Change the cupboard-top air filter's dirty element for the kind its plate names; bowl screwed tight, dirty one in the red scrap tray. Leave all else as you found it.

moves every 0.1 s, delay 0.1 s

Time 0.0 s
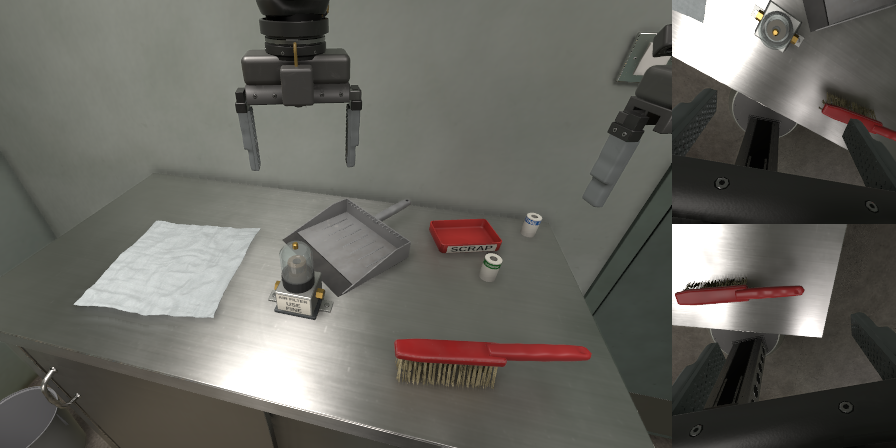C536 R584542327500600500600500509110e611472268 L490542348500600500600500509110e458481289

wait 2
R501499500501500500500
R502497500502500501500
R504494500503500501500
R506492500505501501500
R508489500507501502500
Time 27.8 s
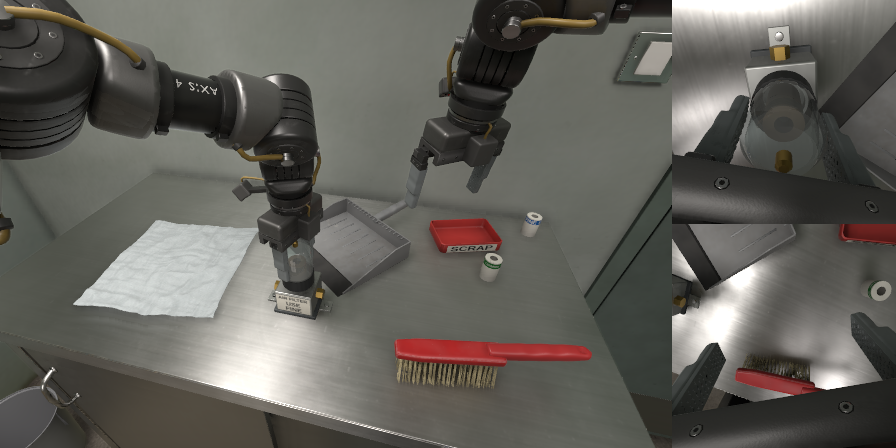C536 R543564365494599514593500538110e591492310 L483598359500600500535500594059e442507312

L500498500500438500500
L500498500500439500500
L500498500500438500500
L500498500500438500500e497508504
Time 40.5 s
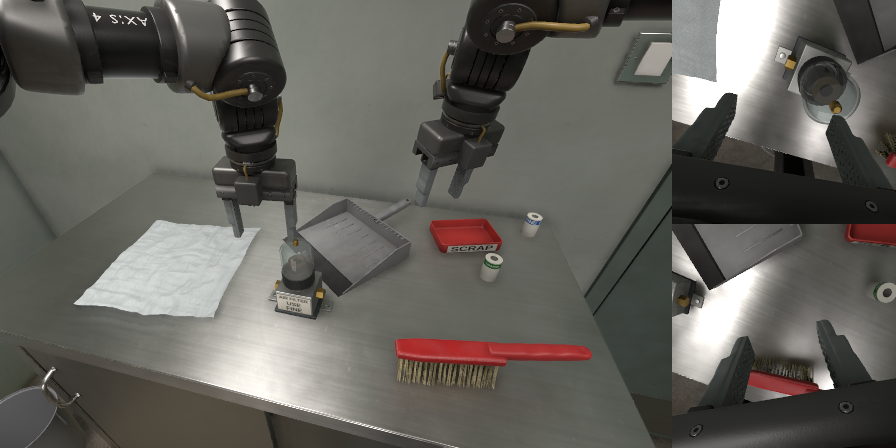C536 R541565364494599515592500539055e590492310 L474579358500600500599500484079e435500309

L528509502500519500500
L520515501500519500500
L511523501500518500500
L504528501500518500500
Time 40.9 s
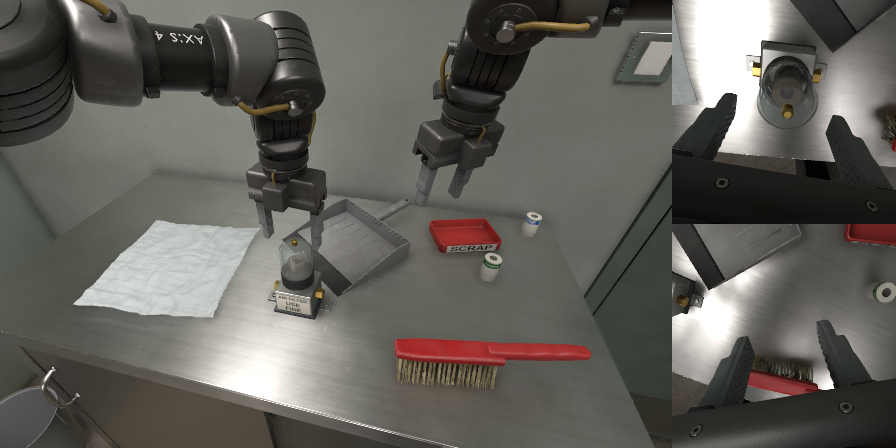C536 R541565364494599515592500539055e589492310 L483584359500600500592500460079e442503310

L500530500500517500500e497511506
L500526500500516499500e497509505
L500519499500511499500
L500512500500507500500
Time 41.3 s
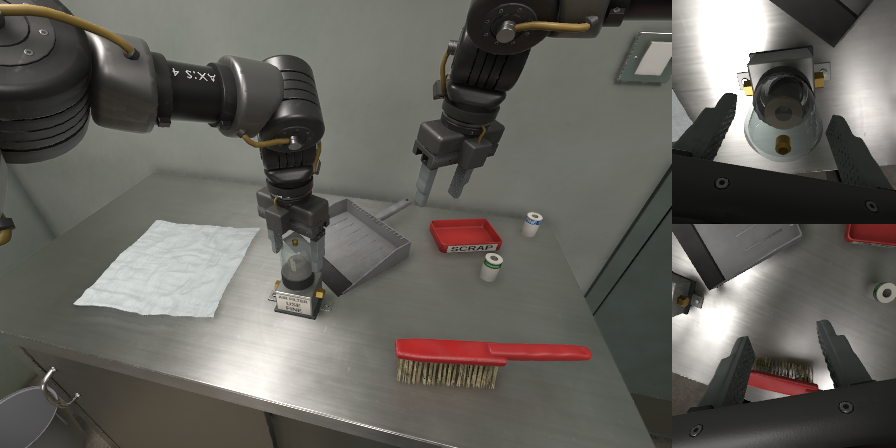C536 R541565364494599515592500539055e590492310 L483595359500600500581500442079e442507313

L499506500
L500502500500502500500
hold
L500499500500500500472
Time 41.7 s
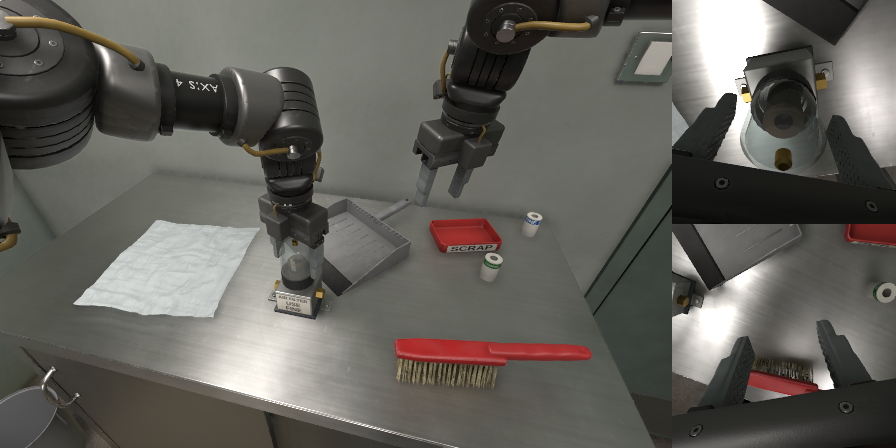C536 R541565364494599515592500539055e590492310 L483596359500600500579500439079e442508313

hold
hold
hold
hold
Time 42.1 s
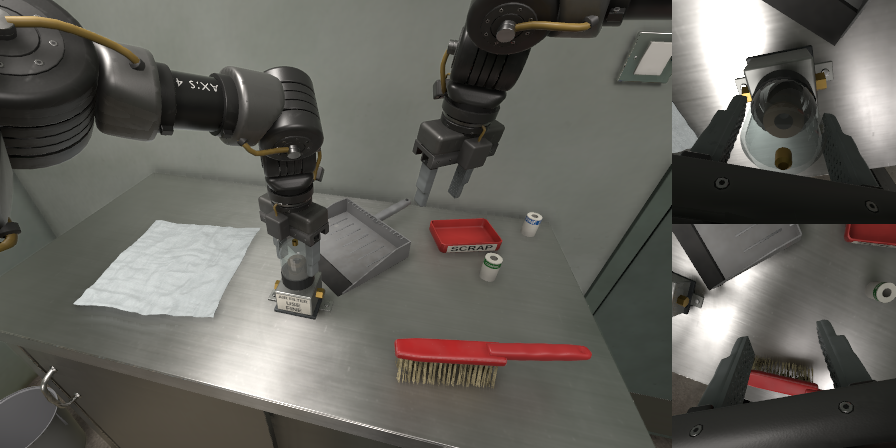C536 R541565364494599515592500539055e590492310 L483596359500600500579500439059e442508313

L500500499
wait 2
L500500499500499500500
L500500499500493500500
L500499499500486500500
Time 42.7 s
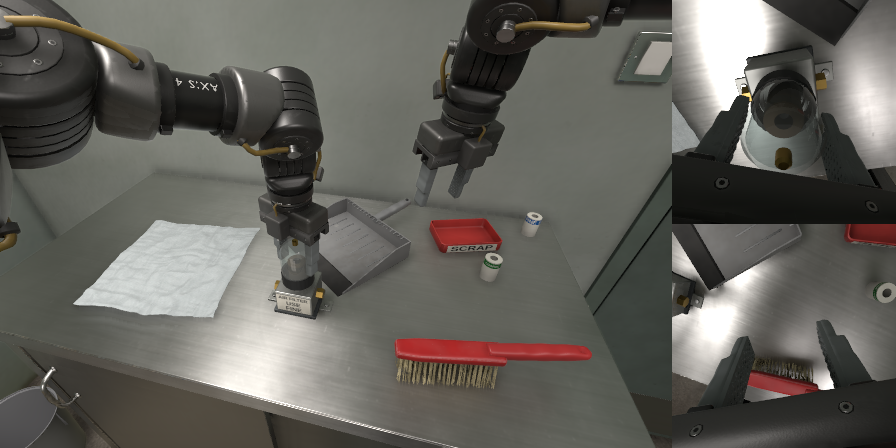C536 R541565364494599515592500539055e590492310 L483596359500600500581500442059e442508313

L500498499500482500500
L500498499500478500500
L500497500501475500500
L501497501501475500500
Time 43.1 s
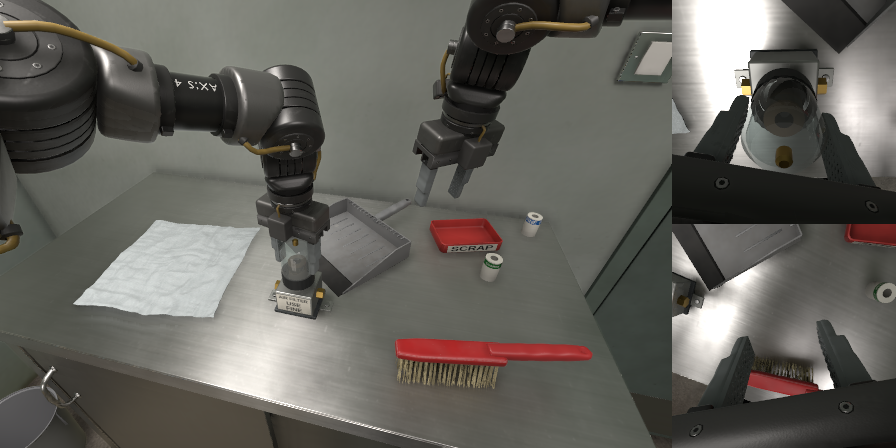C536 R541565364494599515592500539055e590492310 L483596358500600499590500457059e442509314

L501496501501477500500
L500496500500477500500
L500495499500474500500e500500500
L501498499500480500500
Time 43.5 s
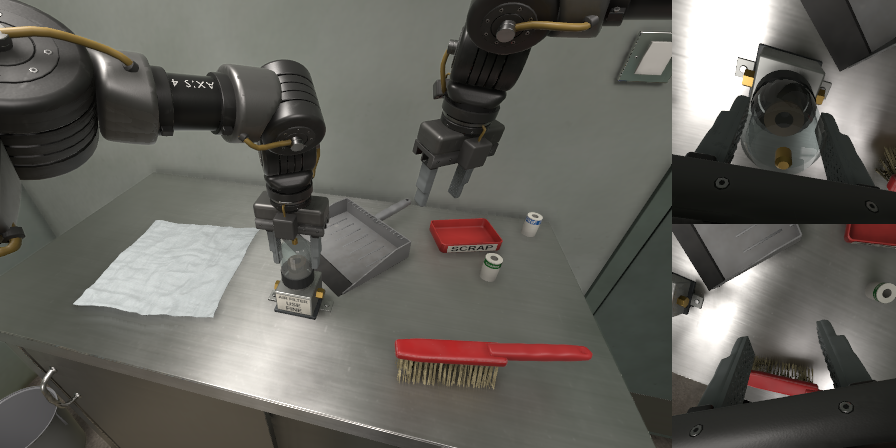C536 R541565364494599515592500539055e590492310 L483595359500600500599500486058e440511314

L500499500500488500500
L500500500
hold
hold
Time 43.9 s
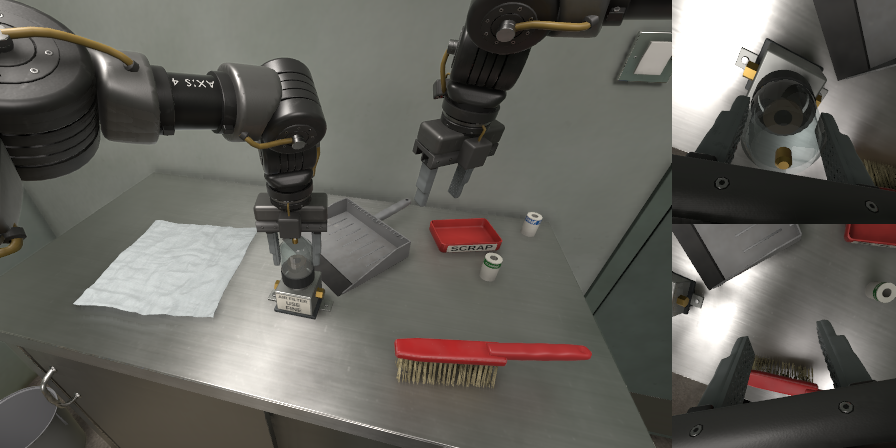C536 R541565364494599515592500539055e590492310 L483595359500600500600500500058e440511314

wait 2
L500493500
L500484500
L500469500
L496459499
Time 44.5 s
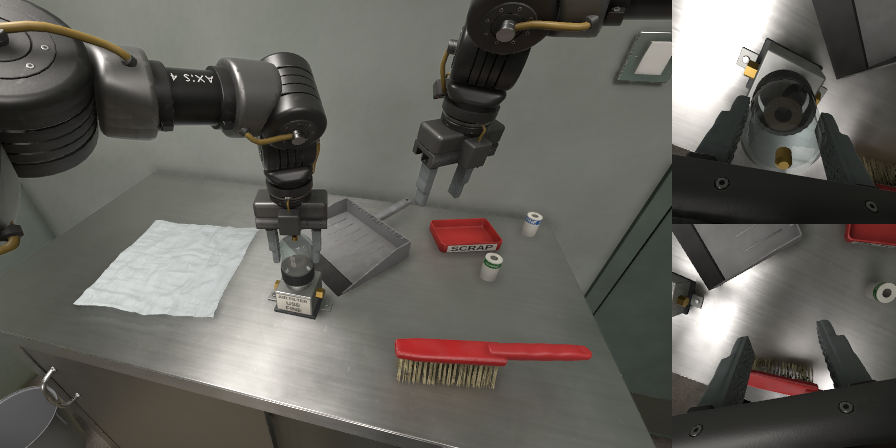C536 R541565364494599514592500539055e590492310 L483591359500600500600500500058e441508313

L480461497
R499500499 L462472496
R493502499501499500500 L447486495e455485491
R484505498502498500500 L440495495e451489491
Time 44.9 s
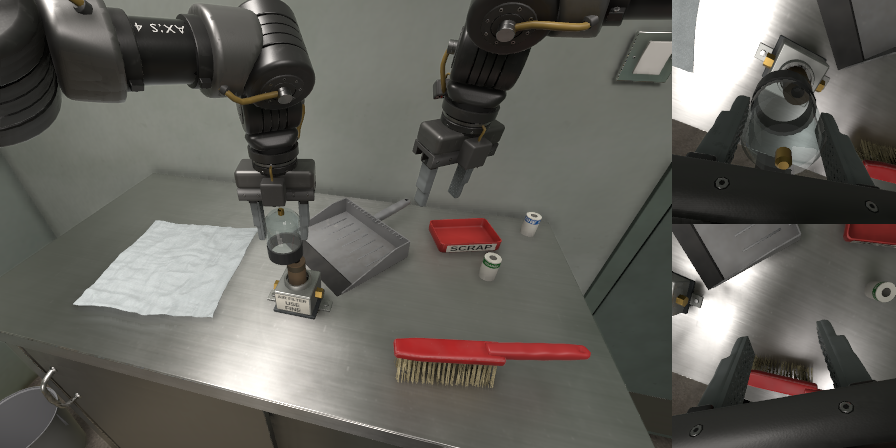C536 R541565364494599515592500539055e589492311 L473578358500600500600500500058e431500309

R472510496503495501500 L439500495e450493490
R462515495504493502500 L441500494
R453519493505492503500 L445500494
R447521493506491504500 L449500495500500501500
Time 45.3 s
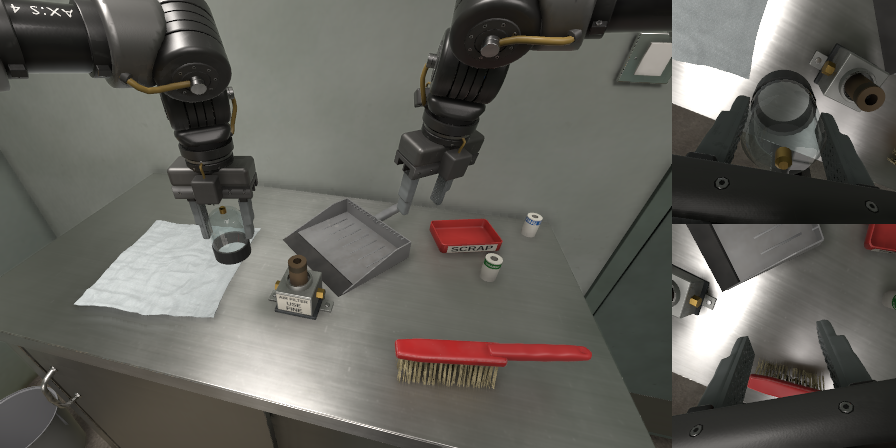C536 R530570363491598518589500545055e584495314 L451578356500600500600500500058e412499305

R445522492506491504500e475510513 L461500497
R445522492506491504500e471510512 L474499498
R446521492505491504500e469511512 L488499499
R446521492505490505500e468514512
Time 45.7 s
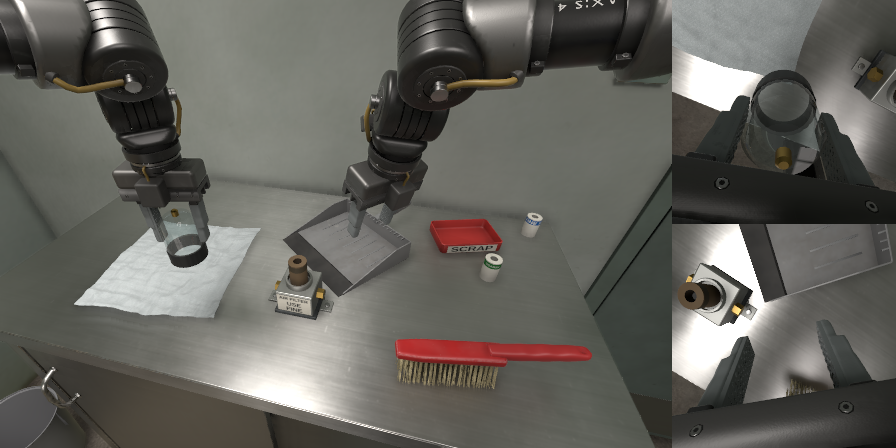C536 R508578360484596525583500556055e574499319 L437578355500600500600500500058e405499302

R449520493505491504500
R453519493505492504500
R465513494504494503500
R478508496502496503500
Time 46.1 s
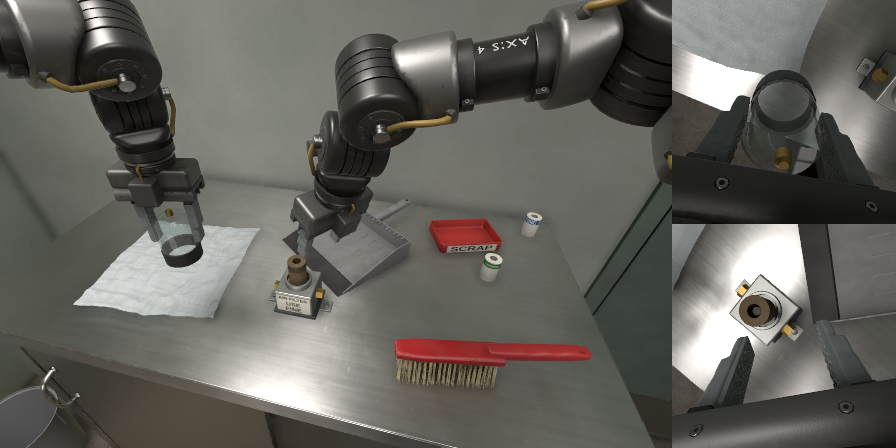C536 R491585357477593528577500564055e564503322 L436578355500600500600500500058e404499302

R489504498501498502500
hold
hold
hold
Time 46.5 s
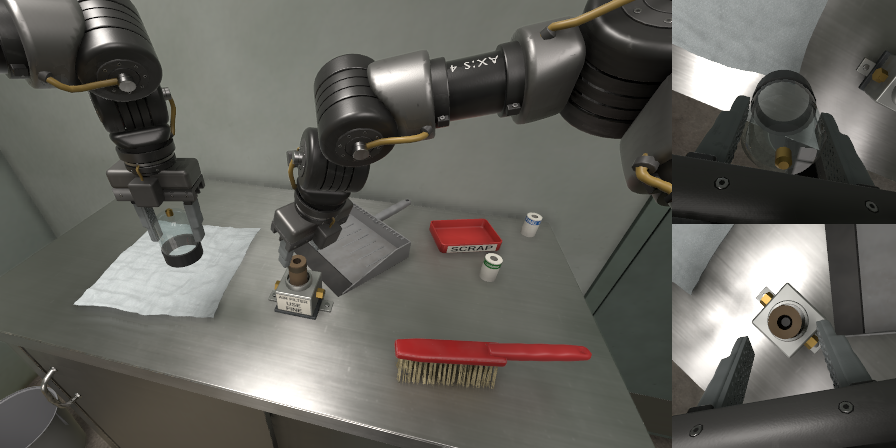C536 R485587356474592529574500567055e560505323 L436578355500600500600500500058e404499302

hold
R499505502
R497512505
R494524509
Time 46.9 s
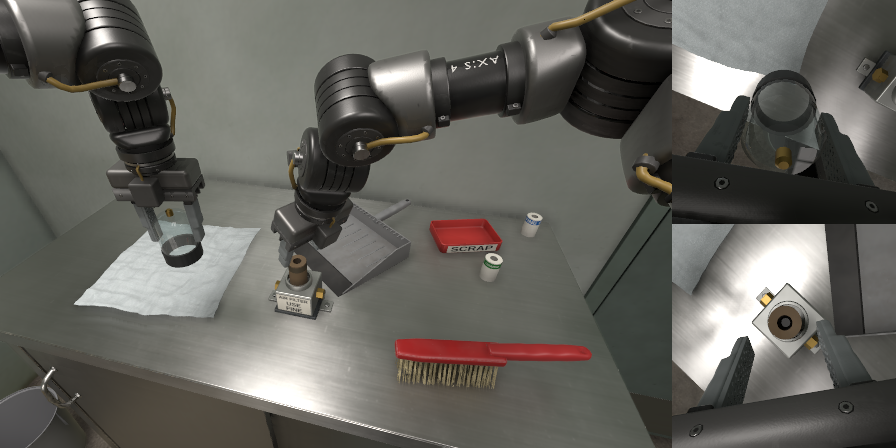C536 R485588357474592529575500567055e560507324 L436578355500600500600500500058e404499302

R492531510e487519508 L500500500
R493530508
R495521505501500499500
R498511502
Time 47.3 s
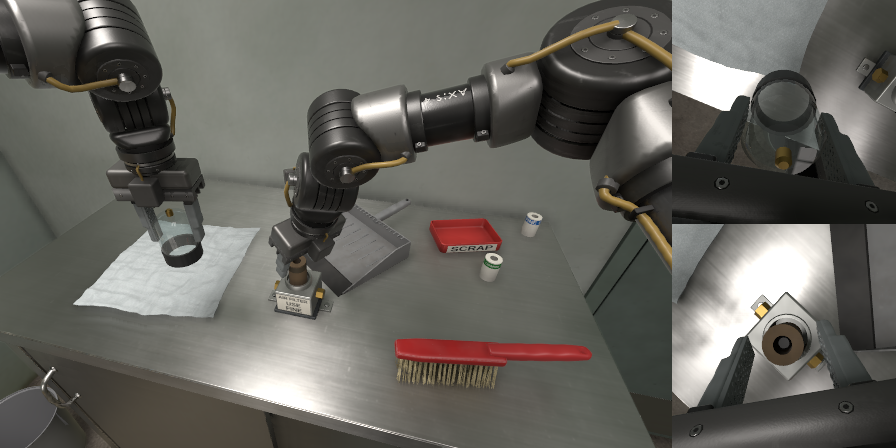C536 R482599360474592529575500567055e556513326 L437578355500600500600500500058e405499302

R500504500
hold
R501500499500500500469
R500500500
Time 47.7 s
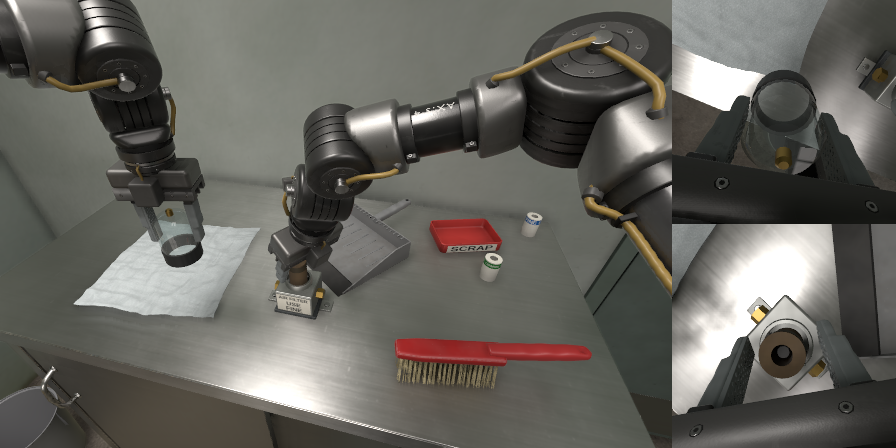C536 R482601361475592529575499567055e555514327 L436578355500600500600500500058e404499302

hold
hold
R501499500500500500500
hold
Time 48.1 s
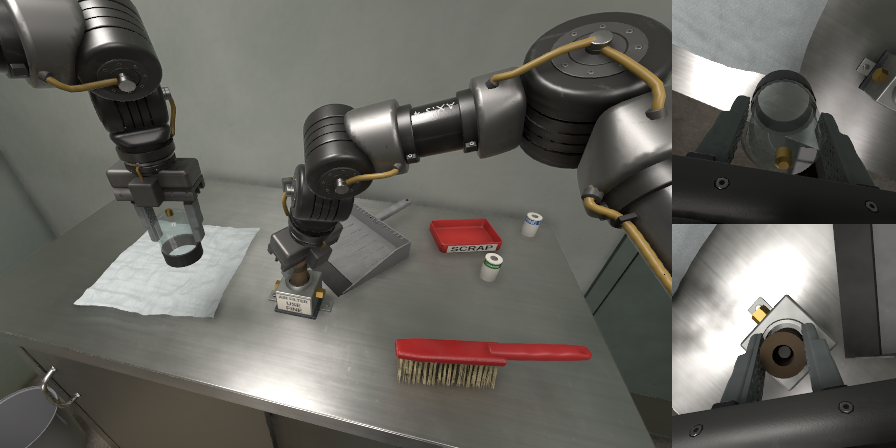C536 R482601360475592529574500567031e555514327 L437578355500600500600500500058e405499302

R501499500500500500493
R501499500500500500504
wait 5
R501493500
R501486500
R501472500
R503458501
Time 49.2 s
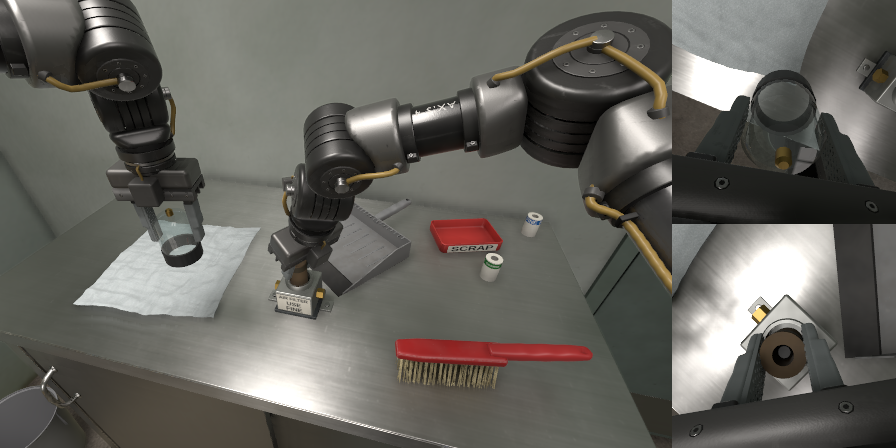C536 R482600360475593528574500567031e556513326 L437578355500600500600500500058e405499301

R515455508502504501500e515473489
R531462515502508501500e524477491
R549474525503513499500e532484493
R554494526500513500500e534497498
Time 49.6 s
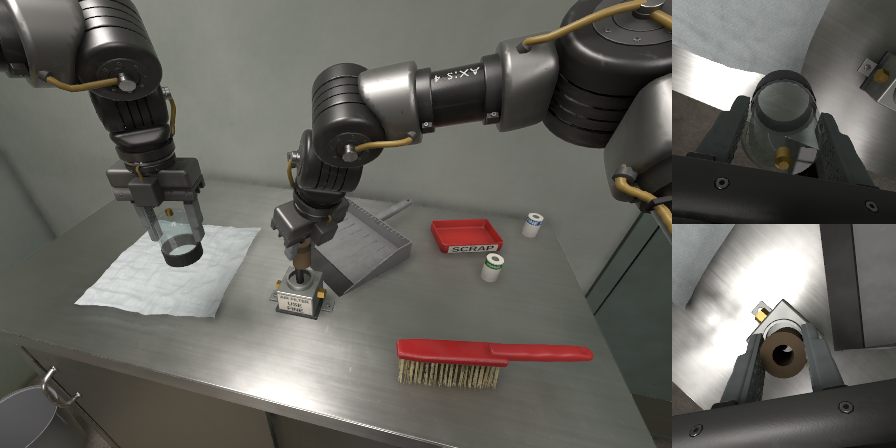C536 R489587364476592531578500562031e564506324 L437578355500600500600500500058e405499302

R555504529500514500500
R552504528500514500500
R551503526500514499500
R552503525500514500500e527505499
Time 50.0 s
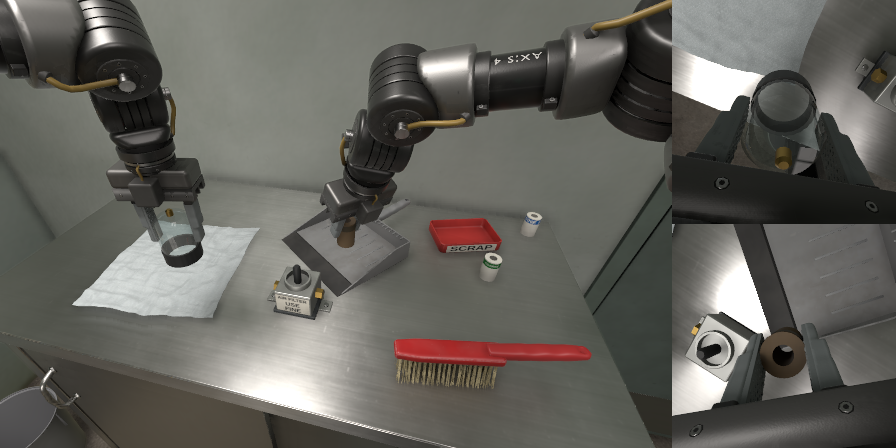C536 R506587373481592534587500548031e573507323 L436578355500600500600500500058e404499301

R554503526500514500500e526504498
R554504527500514500500e525505497
R553504527500514500500e522507498
R553503527501514500500e520507498
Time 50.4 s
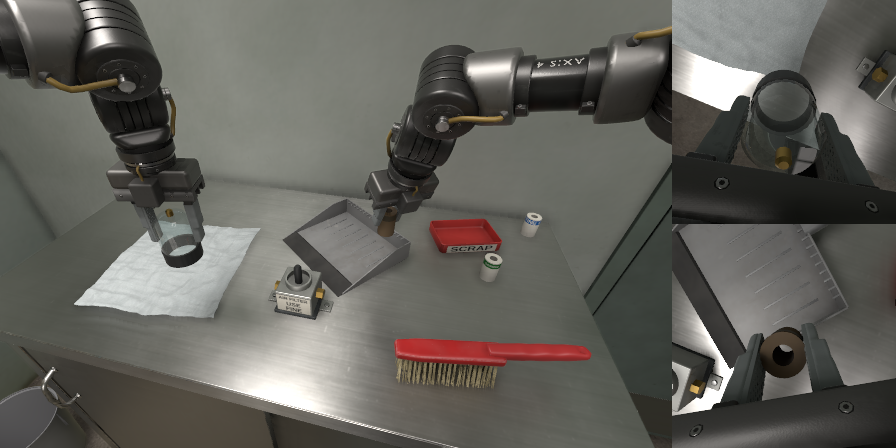C536 R527588384488592537595500531031e583509323 L436578355500600500600500500058e404499302

R552502526501514499500
R552503525500514499500
R552506525500514500500
R551508525500512500500
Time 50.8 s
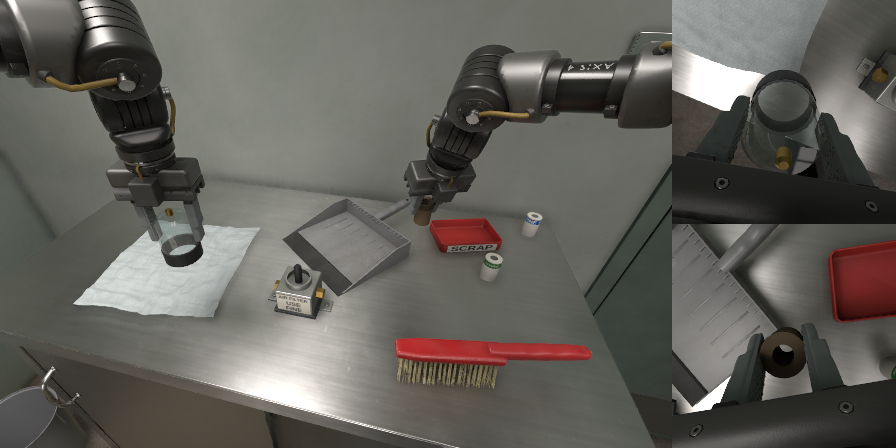C536 R550590395496592538599500511031e592513323 L436577355500600500600500500058e404499302

R547514523501509500500
R542520521501506499500
R536525518
R531526515500501500500
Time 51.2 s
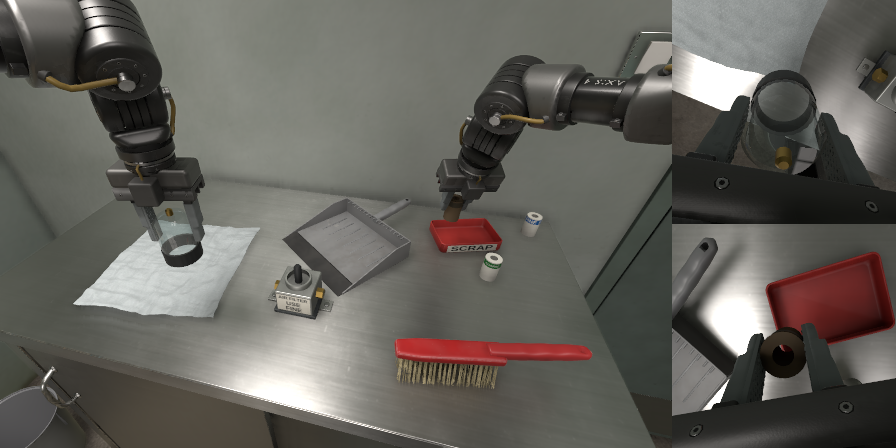C536 R568596404501592539600500499031e596520324 L436578355500600500600500500058e404499302

R523521511
R515514507
R506506504
hold
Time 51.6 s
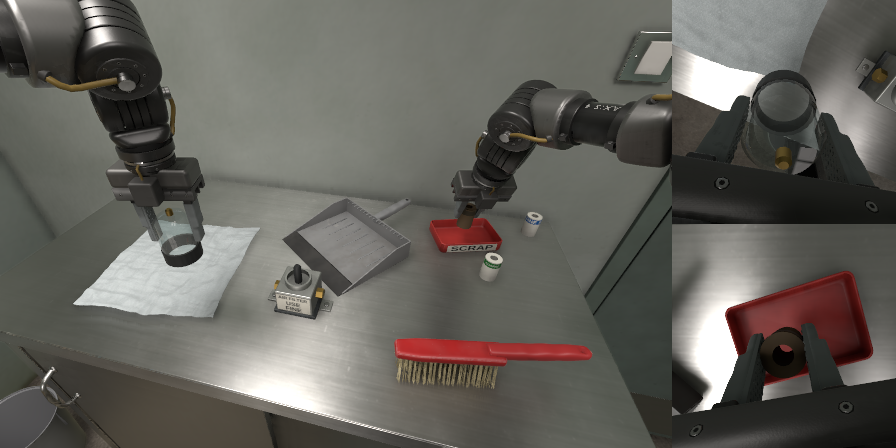C536 R576604408500592539600500499031e597525325 L436578355500600500600500500058e404499302

hold
hold
hold
R500506499
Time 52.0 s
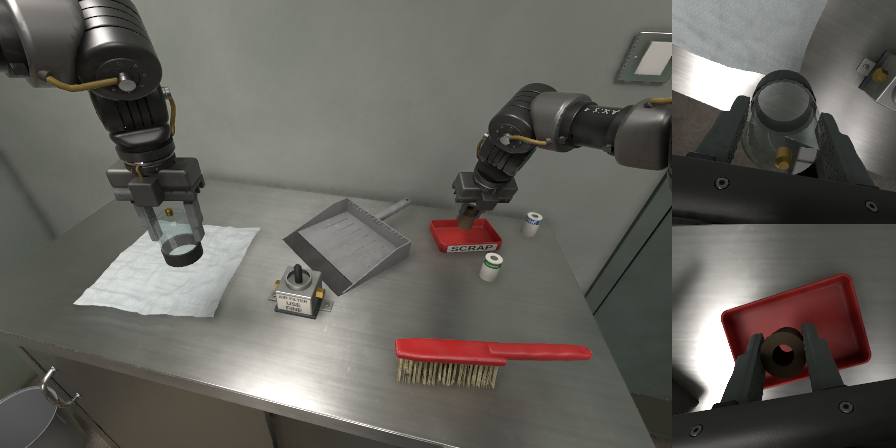C536 R576604408501592539600500499031e597526325 L436578355500600500600500500058e405499302

R500513499
R500522499
R500525500
R500523500
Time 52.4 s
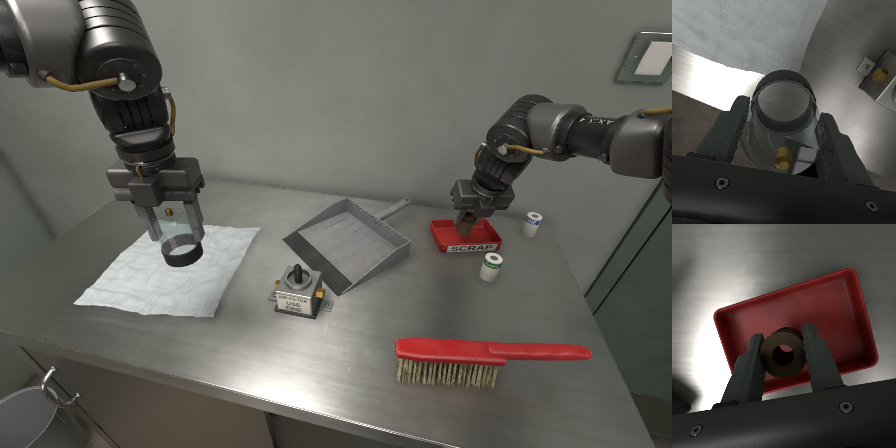C536 R576609408501592539600500499031e598528326 L436578355500600500600500500058e405499302

R500515500
R500506500
hold
hold
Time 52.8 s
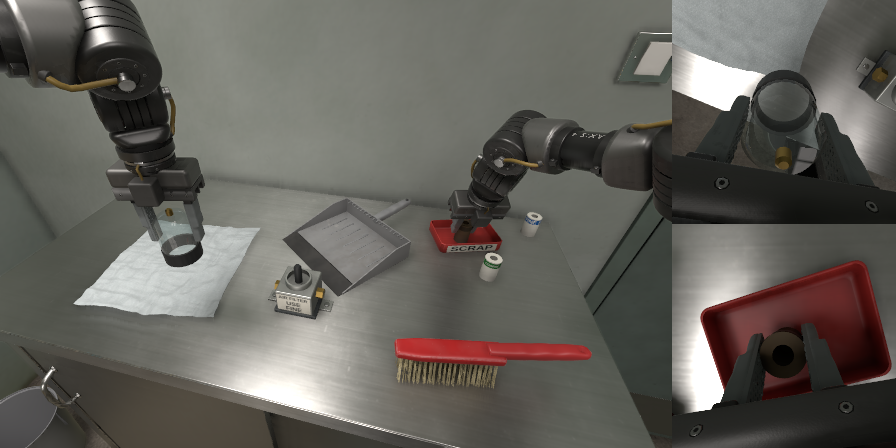C536 R576614409501592539600500499031e598532327 L436578355500600500600500500058e405499302

hold
R500503500500500500519
hold
hold
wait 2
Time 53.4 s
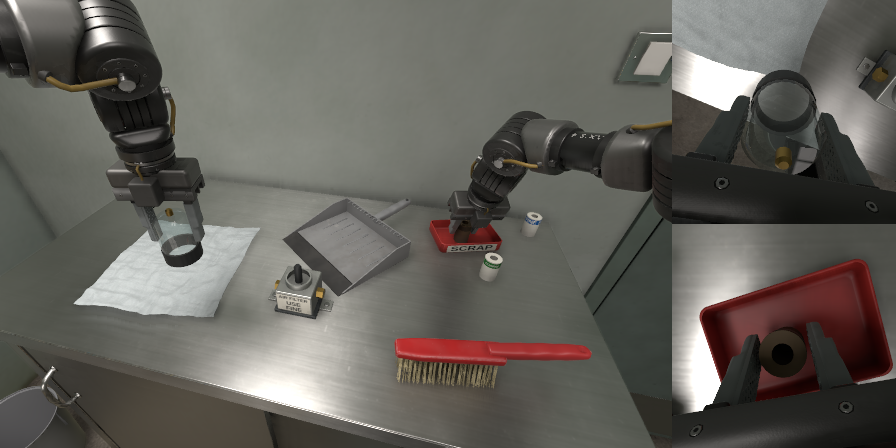C536 R576615408501592539600500499050e598532327 L436578355500600500600500500058e404499302

hold
R500496499
R500491499
R500480500
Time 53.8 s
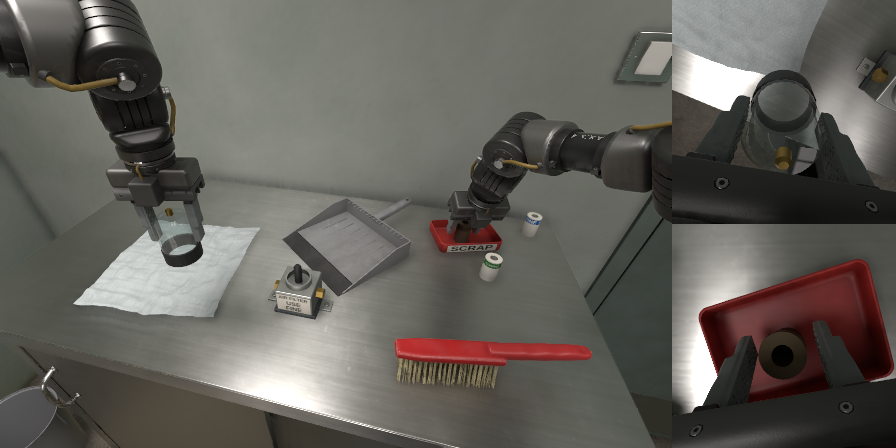C536 R576614408501592539600500499050e598532327 L436577355500600500600500500058e405499302

R501467500
R509459500500501500500
R523461499500504500500
R538471499500507500506
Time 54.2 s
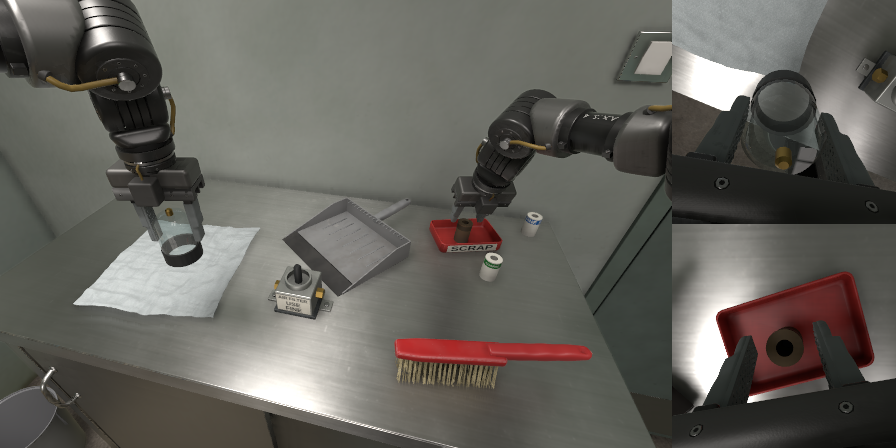C536 R578602408501592539600500498050e600525324 L436578355500600500600500500058e405499302

R549484499500508500500
R555495499500509500500
R558503498500510500500
R553508498500509500500
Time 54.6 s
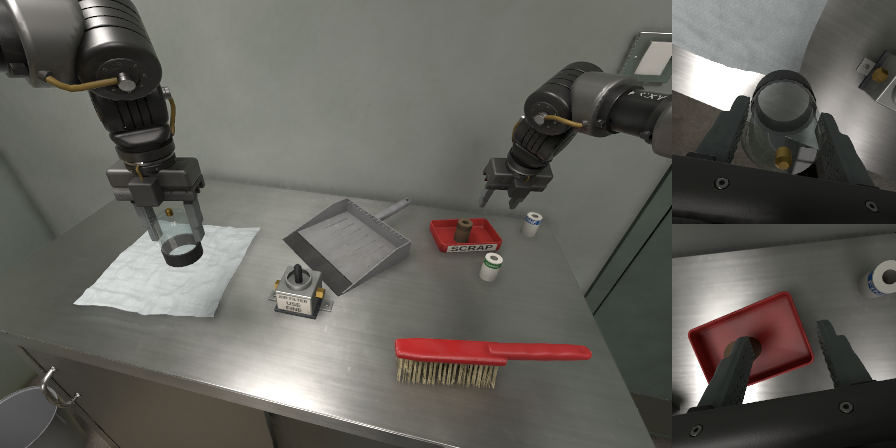C536 R597596408505592539599500487056e607525321 L436578355500600500600500500058e404499302

R548511498500508500500
R539510499500507500500
R528508499500505500500
R516505500
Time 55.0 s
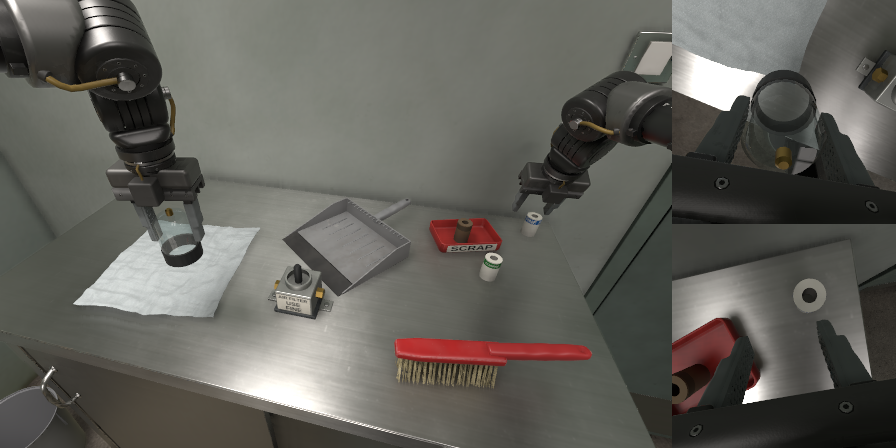C536 R615600407509592538597500477056e611529320 L436577355500600500600500500058e404499302

R506502500500501499500
hold
hold
hold
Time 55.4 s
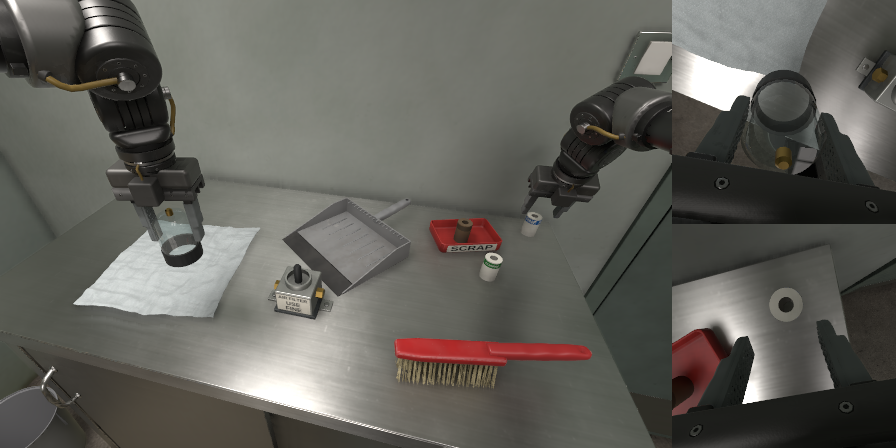C536 R617601407510592538597500475056e611529320 L436578355500600500600500500058e405499302

R501502503500500500497
R503506506500500500497
R506514512
R508520517
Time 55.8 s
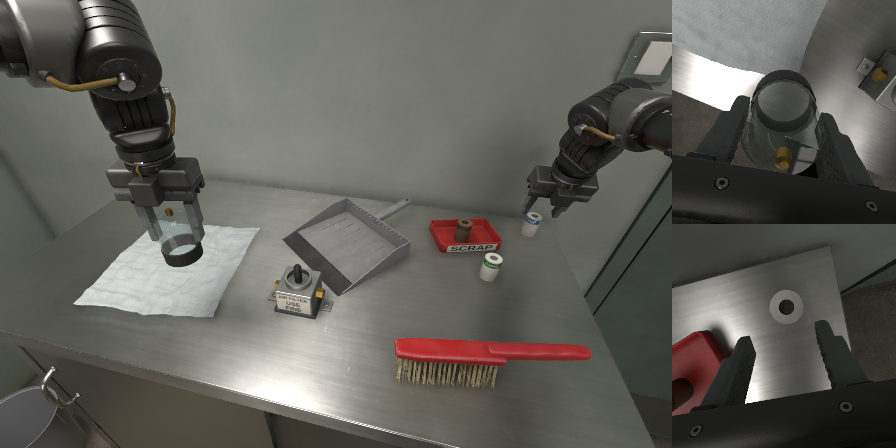C536 R618603409510592538597500475053e608532322 L436577355500600500600500500058e404499302

R508525518
R506526514
R504522509501500500500
R502514504
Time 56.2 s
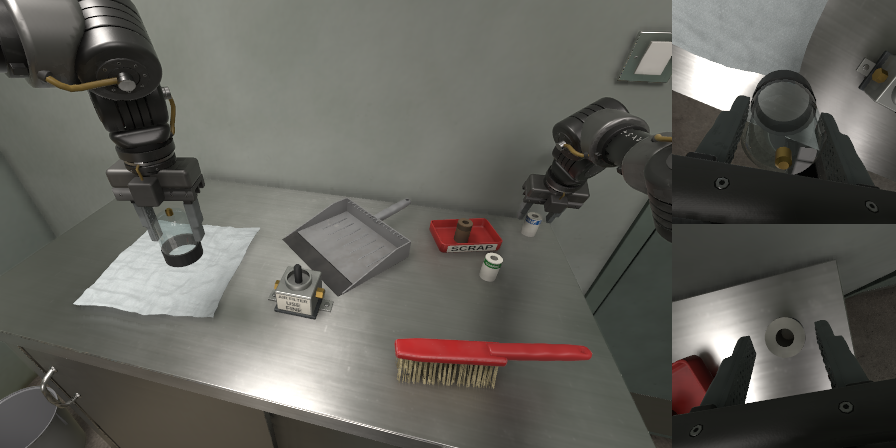C536 R621612415510592537597500475053e598543328 L436578355500600500600500500058e405499301

R502506502
hold
R500500500
R499500500500500500472
